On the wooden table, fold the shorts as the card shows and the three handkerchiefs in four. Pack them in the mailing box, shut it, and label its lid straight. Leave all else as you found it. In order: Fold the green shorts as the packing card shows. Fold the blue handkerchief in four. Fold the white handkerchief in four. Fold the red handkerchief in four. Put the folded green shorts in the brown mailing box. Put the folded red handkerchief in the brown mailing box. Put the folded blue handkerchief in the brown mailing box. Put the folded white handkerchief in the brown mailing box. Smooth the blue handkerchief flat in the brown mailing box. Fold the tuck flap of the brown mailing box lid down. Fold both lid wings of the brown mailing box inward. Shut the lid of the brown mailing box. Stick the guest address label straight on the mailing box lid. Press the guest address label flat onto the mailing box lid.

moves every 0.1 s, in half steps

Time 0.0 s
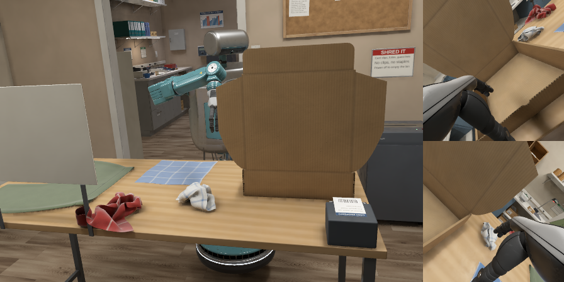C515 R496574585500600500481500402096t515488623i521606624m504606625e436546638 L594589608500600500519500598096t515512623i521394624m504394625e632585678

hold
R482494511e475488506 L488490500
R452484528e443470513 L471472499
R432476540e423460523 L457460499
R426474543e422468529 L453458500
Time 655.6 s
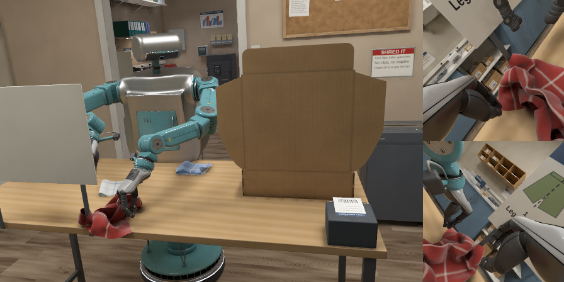C515 R391596518503593465507464407033t515523624i521570625m504570625e339555613 L424619500497600496550505586000t515458624i521449626m504449625e485566577

Lt501489497i500505498m500504499
Lt502490497i500504498m500503499
Lt501492497i500503498m500502499
Lt501495498i500501499m500501499
Lt501494498
Lt502492498i500502499
hold
hold
Lt501494498i499501499m500501500
Lt501495498
Lt501494498
Lt502493498i500502499
Lt502492498i500502499
Li500502499
Lt502493498
Li500501499
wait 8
L504488497498500500500t501494498i500500499m500500499
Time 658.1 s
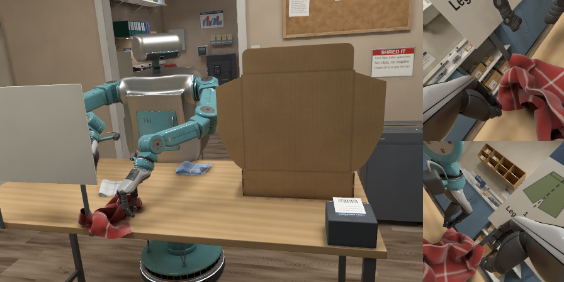C515 R391596518503593465507464407033t515523624i521570625m504570625e340555613 L424619500497600496550505586000t514459625i521450625m504450625e485566577

L507478495t501496499i500499500m500499500
L507472493496500503500t501504499i500494500m500493500
L507474493496500503500t501501499i500494501m500497500
L507474491496500503500t501506500i500493500m500493501
L507476493t501511500i500489499m500490500
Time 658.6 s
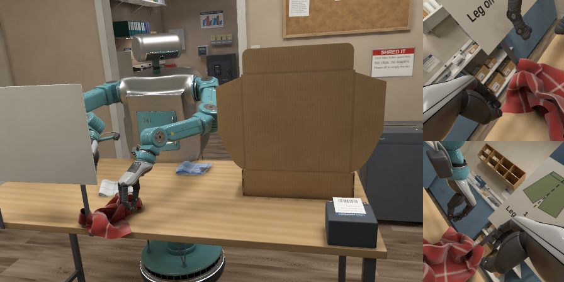C515 R391596518503593465507464407033t515523624i521570625m504570625e340555613 L426612498495600493550508586003t515462624i521444626m504444625e488564576

L503484495498500500500t500516500i500485499m500485500
Lt500518500i500482500m500482500
Lt500517500i500483500m500484500
Lm500489500
Li500495500
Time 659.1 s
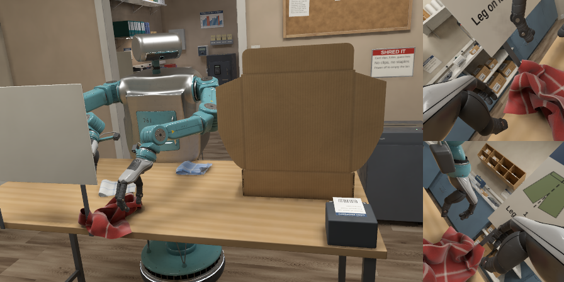C515 R391596518503593465507464407033t515523624i521570625m504570625e340555613 L426611497495600492550509586048t515484624i521421625m504422625e489564576

hold
hold
R489494518500496500500e477490510 L501484516496512499500t500499500i500501500m500501500
R475488534500494500500i500501500m500501500e453484524 L501470532491522495500t500498500i500502500m500503500
R469482544502492500500 L505462540487526494500t500495500m500501500
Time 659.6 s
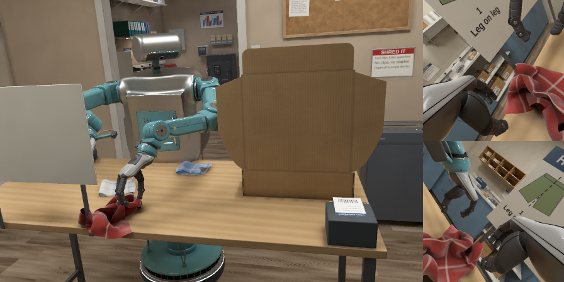C515 R387595522504593464510464407033t515523624i521571625m504571625e335553615 L426607502497599488559512580047t515484624i521422625m504422625e494563576

R471484543502492500500 L503462540487528494500t500498500i500502500m500502500
R472486541502492500500t500499500 L505462540489528494500t500498500i500502500
R470486541502492500500i500501500 L505462540489528494500t500494499i500505499m500503499
R470482541502492500500 L502462538489526494500t500500501i500501500m501500500
R471484543502492500500 L502464538489526494500t500496500i500502500m500501500e533480505
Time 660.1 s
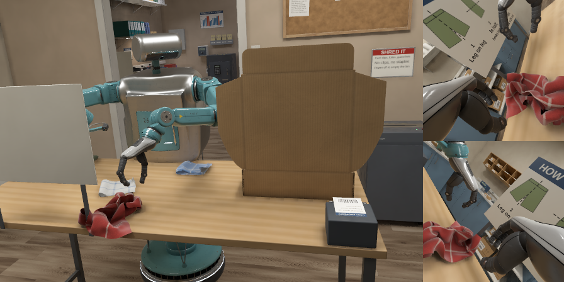C515 R380590534506594466517465408034t515522624i521572626m504571625e322550624 L427596512498597477577516561040t515480624i521425625m504424625e505561578

R472490539500492500500 L496476539489528494500t500500501m500501500
R473498535500492500500 L493488542489530494500t500497499m500501500
R473502533500492498500 L489498542489530494500t500494499i500504500m500502500
R473502533500490498500 L489498542489528494500t500499500i500503500m500504500
R471500535498490500500 L491496542489528494500t500498500i500501500m500501500
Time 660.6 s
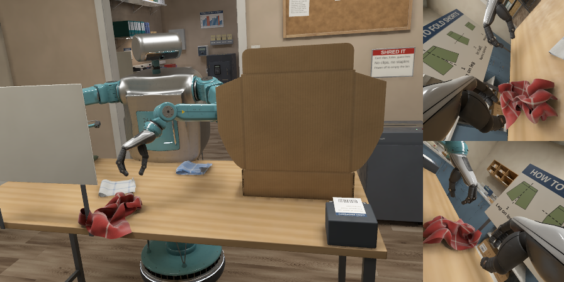C515 R372590543509593466524464410035t515522624i521572626m504571625e313550634 L425594522497594467592516537033t515476624i521429625m504427625e512559579

R473500535498490500500 L491496542489528494500t500501500i500501500m500501500
R473500535500490498500 L491496542489528494500t500499500
R473500533500490498500e474488541 L489496542489530494500t500496499i500504499m500502500
R473500533498490500500 L489496542487530494500t500499500i500502500m500504500
R473502533498490500500 L490498540487528494500t500498500i500502500m500501500
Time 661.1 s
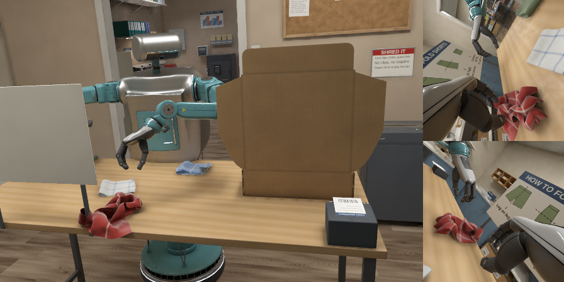C515 R366589551513593465531463413035t515522624i521572626m504571625e305548645 L422592532492591458598514512029t515474624i521431625m504429625e516559581

R479506532498490498500 L487510543489528494500t500501501i500500501m500501501
R483510529498488498500 L483522543489528494500t500499500m500500501
R486514527498484498500 L483530543489528494500t500495499i500503499m500502499
R486512525498484498500 L485532543489526494500t500499500i500501500m500501500
R486512527498484498500 L483532543489526494500m500502500
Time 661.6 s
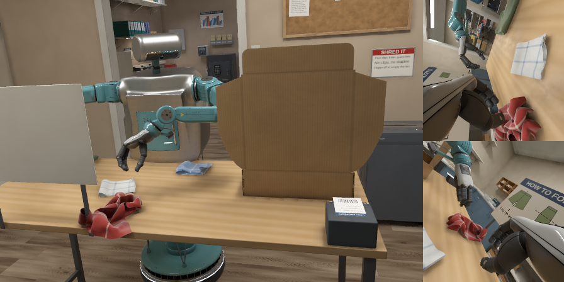C515 R362592559518592464541460418035t515522624i521572626m504571625e301547654 L418598543486586451599508485025t515472624i521433625m504431625e517561581

R486512527498484498500 L483530543489528494500m500502501
R486512527498484498500 L483530543489528494500t500498500i500502500m500501500e496504499
R488510524498486498500 L484528541489524494500t500501500i500501500m500501500
R492506515 L490518526493516497500
R497504505 Li500499500
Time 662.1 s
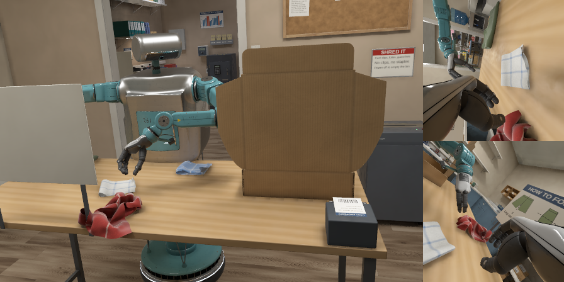C515 R358594565523591465550458425035t515522624i521572626m504571625e299546660 L414605553479582447593500463026t515474624i521433625m504432626e516563581

L500500500500500500500
hold
hold
hold
L495514493
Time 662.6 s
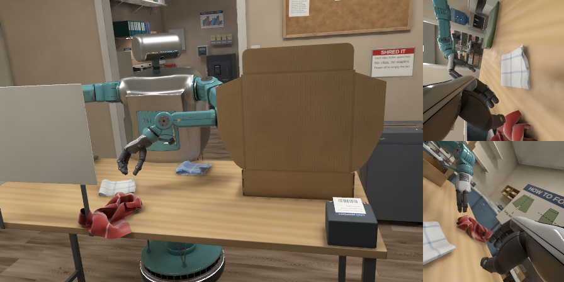C515 R358595565523591465550458425035t515522624i521572626m504571625e299546660 L414605553479582447593500464027t515474624i521433625m504432626e516563581

L488530486
R500500500 L485536482
L485534482
L485534484
L485534484
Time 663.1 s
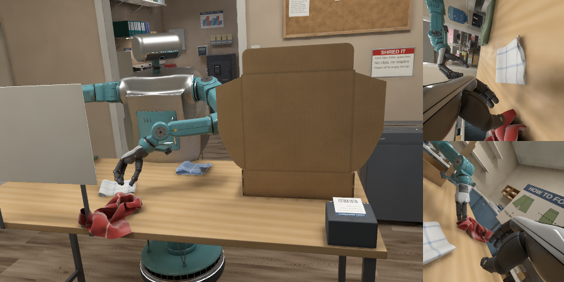C515 R359595565523591465550458425035t515522624i521572626m504571625e299546660 L410613549479582447593500464027t515474624i521433625m504432626e511568581

L490528486
L494522487
L496518488
L496518488
L496518487
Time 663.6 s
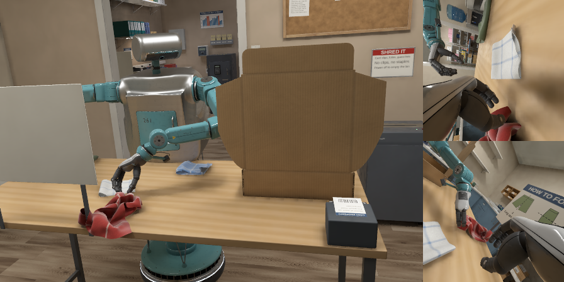C515 R359595565523591465550458425035t515522624i521572626m504571625e299546660 L408619546479582447593500464027t515474624i521433625m504432626e508570581

L494520487
L494520487
L496518488
L499510494
L500504498
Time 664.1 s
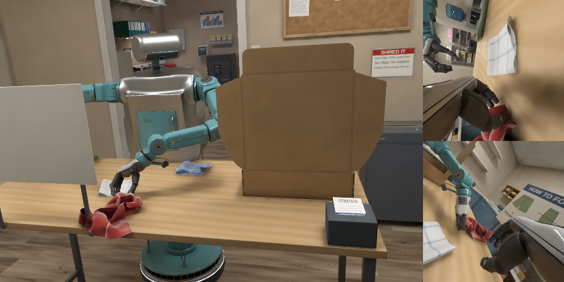C515 R359595565523591465550458425035t515522624i521572626m504571625e299546660 L407624543479582447593500464027t515474624i521433625m504432626e505572581

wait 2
Lt500499500i500501500m500501500
Lt500495499i500504499m500502499
Lt500499500i500501500m500501500
Lt500496499i500503499m500502499
Lt500500501i500501500m500502500
Lt500500501m500501500
Lt500496500i500502500m500501500
Lt500499500i500499500
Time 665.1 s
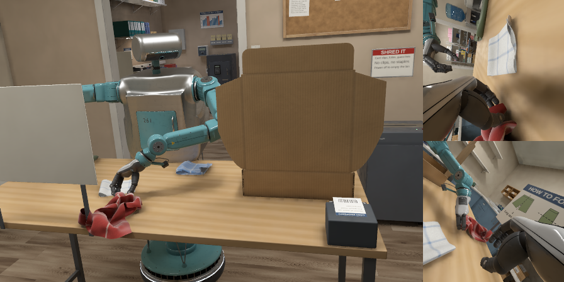C515 R359595565523591465550458425035t515522624i521572626m504571625e299546660 L407624543479582447593500464020t515471625i521436625m504435625e505572581

Lt500495499i500502500m500502500
Lt500499500i500500501
Li501500500m500499500
Lt500495499i500502499m500501500
Lt501491497i500506498m500503499
Lt501490497
hold
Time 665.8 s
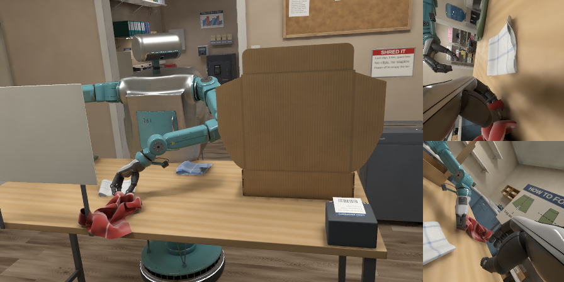C515 R359595565523591465550458425035t515522624i521572626m504571625e299546660 L407624543479582447593500464008t516462622i521440624m504438625e505572581

hold
Lt500499500i500501500m500501500
hold
Lt500499500i500501500m500501500
Li500502500m500501500
Lt500498500m500501500
Lm500501500
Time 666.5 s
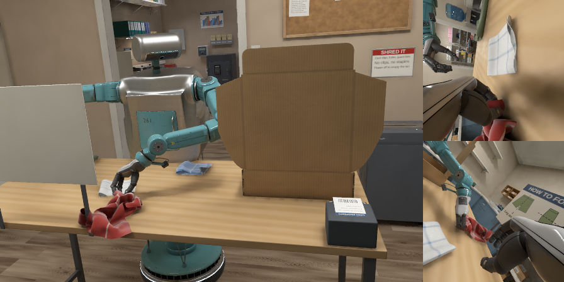C515 R359595565523591465550458425035t515522624i521572626m504571625e299546660 L407624543479582447593500464001t516458622i521443624m504441624e505572581

Lm500501500
Lt500497499i500503499m500502500
hold
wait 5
L500488498
L499476496
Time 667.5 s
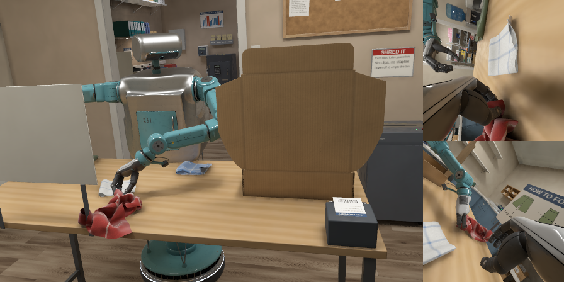C515 R359595565523591465550458425035t515522624i521572626m504571625e299546660 L407622542479582447593500464000t516457622i521443624m504443624e505572581

L499470494
L499470494
L499470492
L499470494
L497472494
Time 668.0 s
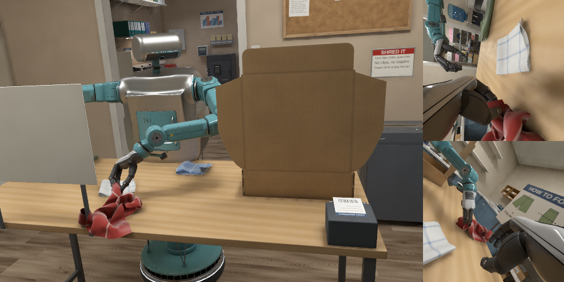C515 R359595565523591465550458425035t515522624i521572626m504571625e299546660 L407614541479582447593500464000t516457622i521443624m504443624e505568579

L497468494e499478494
L499460494504490501500
L499450496511480502500
L497446496513476504500
L497444494511476504500
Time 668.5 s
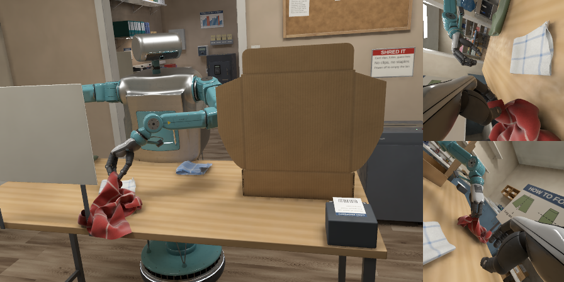C515 R359595565523591465550458425035t515522624i521572626m504571625e299546660 L406602539485585450597504477000t516457622i521443624m504443624e505562578

L497446494511476504500
L497448496511478504500
L498468498506486501500
L500486498
L500498500
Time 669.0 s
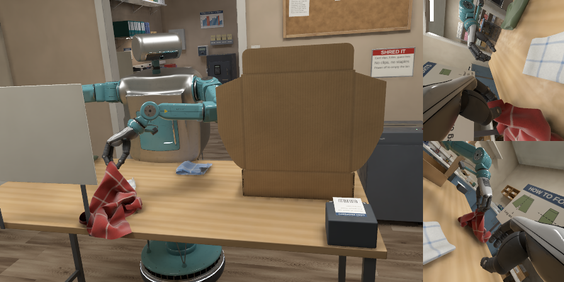C515 R358595565523591465550458425035t515522624i521572626m504571625e299546660 L406594539489588453599507490000t516457622i521443624m504443624e503558577

hold
hold
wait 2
R496494503498498498500 L502472498507490505500
R491490508498496498500 L501444496512482510500
R487488508498496498500 L501430496514478514500e504470497
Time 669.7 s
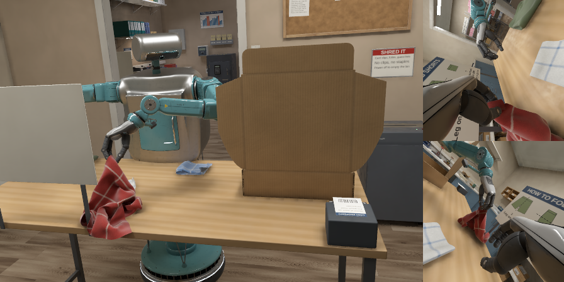C515 R357593566525590464551456426035t515522624i521572626m504571625e299546662 L406586539489590457599512499000t516457622i521443624m504443624e504556576

R489490508498496498500 L502430498514478514500
R489490508498496498500 L501430496514478512500
R489490510498496498500 L501430496514480512500
R489488508495496497500 L502430498514480512500
R489488508 L504432497514478512500
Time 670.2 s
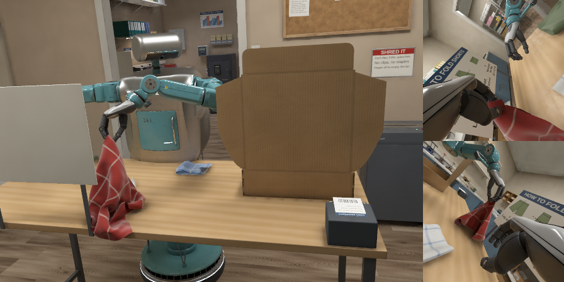C515 R355590568528588463553453429035t515522624i521572626m504571625e298548666 L407568538486593467595522521000t516457622i521443624m504443624e504549576

R489488508498496498500 L502436502514478510500
R491486508498496498500 L503442508514478510500
R493486507497496496500 L502444514513478508500
R493486507497496496500 L502444514513478508500e496464501
R491486506498496498500 L502442512513478508500
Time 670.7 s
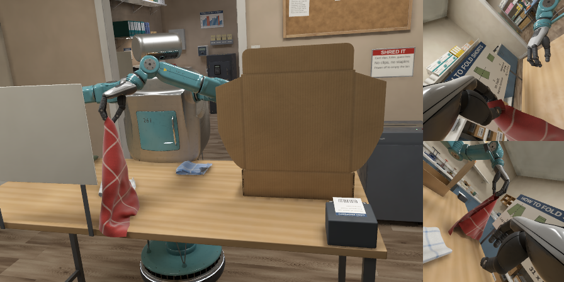C515 R352587570531587462554451432035t515522624i521572626m504571625e297549670 L407552541484596476586526543000t516457622i521443624m504443624e502541576

R491488506498496498500 L504444512513478508500
R491486508495496497500 L504444513513478508500
R491486508 L504444513513478508500
R491486508498498498500 L502442512513478508500
R491486506497496496500 L502444512513478508500
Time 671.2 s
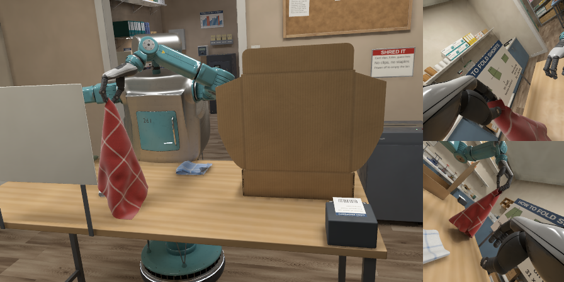C515 R350583572534585460555448435035t515522624i521572626m504571625e297550673 L408537544480597484573525563000t516457622i521443624m504443624e500532576

R491488508497494496500 L505446515511480506500
R493486507495494497500 L506446521509484507500
R493484509495494497500 L506444523509486507500
R493486509495494495500 L506444521509484505500e492460511
R493486509495494495500 L504446522509484505500e488458512
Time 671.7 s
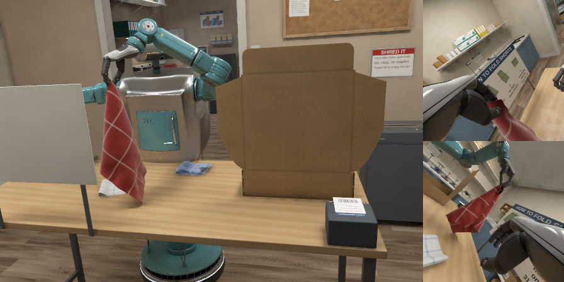C515 R348579574539582459557443441035t515522624i521572626m504571625e296551675 L410523550477597489561523576000t516457622i521443624m504443624e497523578

R493486509495494497500 L503450520509486505500e488462512
R495490507498496498500 L502468514507492503500
L503488504502496502500
hold
hold
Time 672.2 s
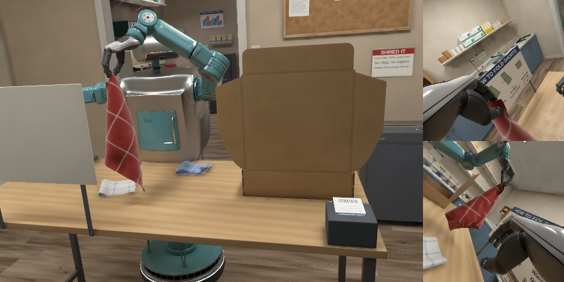C515 R347577575541581458557441443035t515522624i521572626m504571625e296551676 L410517552475597492556521580000t516457622i521443624m504443624e496518580

hold
hold
hold
hold
hold
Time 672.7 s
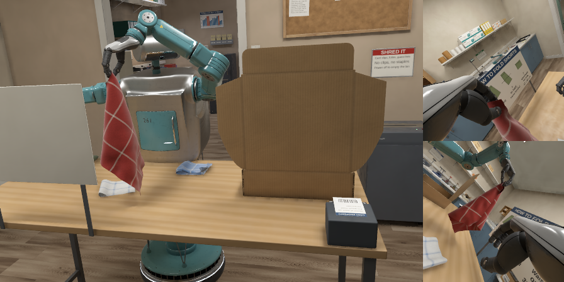C515 R348577575541581458557441443035t515522624i521572626m504571625e296551676 L410517552475596492556522580000t516457622i521443624m504443624e496518580

hold
hold
hold
hold
hold
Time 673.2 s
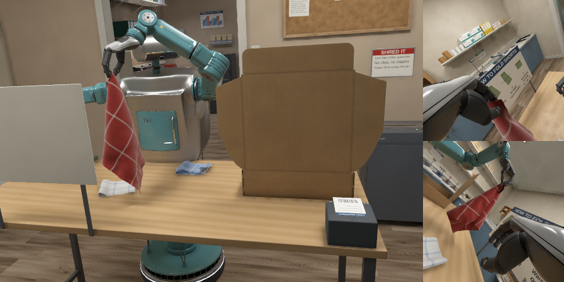C515 R348577575541581458557441443035t515522624i521572626m504571625e296551676 L410517552475596492556521580000t516457622i521443624m504443624e496518580

hold
hold
hold
hold
hold
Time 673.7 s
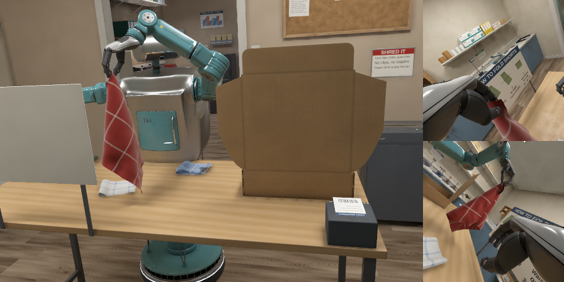C515 R348577575541581458557441443035t515522624i521572626m504571625e296551676 L410517552475596492556522580000t516457622i521443624m504443624e496518580

hold
hold
hold
hold
hold
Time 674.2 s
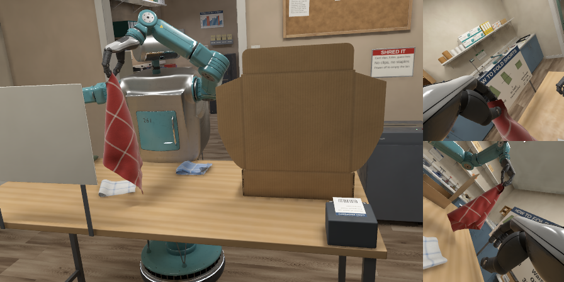C515 R348577575541581458557441443035t515522624i521572626m504571625e296551676 L410517552475596492556522580000t516457622i521443624m504443624e496518580

hold
hold
hold
hold
hold
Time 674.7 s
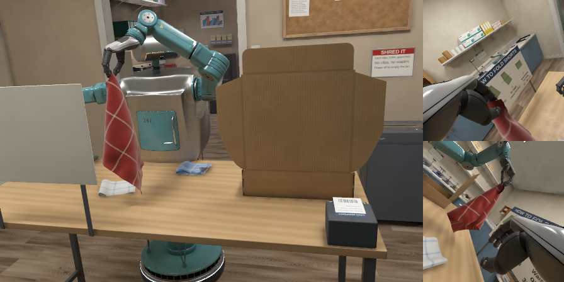C515 R348577575541581458557441443035t515522624i521572626m504571625e296551676 L410517552475596492556522580000t516457622i521443624m504443624e496518580

hold
hold
hold
hold
hold
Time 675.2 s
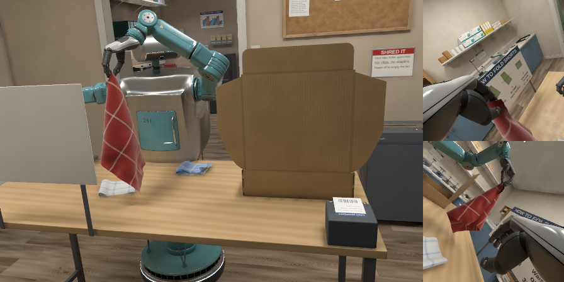C515 R348577575541581458557441443035t515522624i521572626m504571625e296551676 L410517552475596492556522580000t516457622i521443624m504443624e496518580

hold
hold
R503502495507502493500 L498500502500510498500
R509502492514502488500 L498500502498518498500
R511504492516502485500 L498500502498522498500
R511504492516502485500 L498500502498522498500
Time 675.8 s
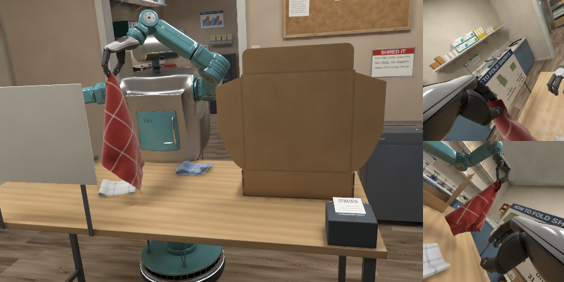C515 R349578574548581465551442436035t515522624i521572626m504571625e297551674 L410517553476597493566522572000t516457622i521443624m504443624e496519580

R509502492516504485500 L496500503498524498500
R509502492515504483500e502494486 L496500503497524496500
R509502492515504483500e502496486 L498500502499522496500
R509502492516502485500e502504486 L498500502500522498500
R511504492516502485500e503514483 L496500503498522498500
